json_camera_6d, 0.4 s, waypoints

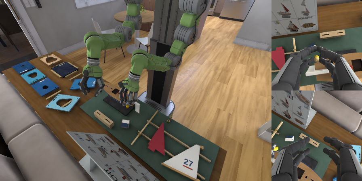R -232 10 680, -16 93 34, -99 -17 0, 37, tips 18 -26 147, 18 27 147, -18 26 146, -18 -26 146. L -58 66 717, -31 85 42, -67 -51 54, 0, tips 18 6 146, 18 -6 147, -18 -13 147, -18 14 146. Base. Camera 1452, -1 -72 -70
{"right": {"position": [-0.232, 0.010, 0.680], "rotation": [-0.062, 0.339, -0.939, -0.986, -0.167, 0.005], "gripper": 0.037, "thumb": [0.018, -0.026, 0.147], "index": [0.018, 0.027, 0.147], "middle": [-0.018, 0.026, 0.146], "ring": [-0.018, -0.026, 0.146]}, "left": {"position": [-0.058, 0.066, 0.717], "rotation": [-0.679, 0.113, -0.725, -0.666, -0.510, 0.544], "gripper": 0.000, "thumb": [0.018, 0.006, 0.146], "index": [0.018, -0.006, 0.147], "middle": [-0.018, -0.013, 0.147], "ring": [-0.018, 0.014, 0.146]}, "base": [0.000, 0.000, 0.000]}

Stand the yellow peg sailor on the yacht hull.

{"right": {"position": [-0.232, 0.010, 0.680], "rotation": [-0.062, 0.339, -0.939, -0.986, -0.167, 0.005], "gripper": 0.037, "thumb": [0.018, -0.026, 0.147], "index": [0.018, 0.027, 0.147], "middle": [-0.018, 0.026, 0.147], "ring": [-0.018, -0.026, 0.146]}, "left": {"position": [-0.081, 0.026, 0.753], "rotation": [-0.681, 0.118, -0.723, -0.664, -0.516, 0.541], "gripper": 0.000, "thumb": [0.018, 0.003, 0.145], "index": [0.018, -0.001, 0.144], "middle": [-0.018, -0.009, 0.145], "ring": [-0.018, 0.009, 0.145]}, "base": [0.000, 0.001, 0.000]}
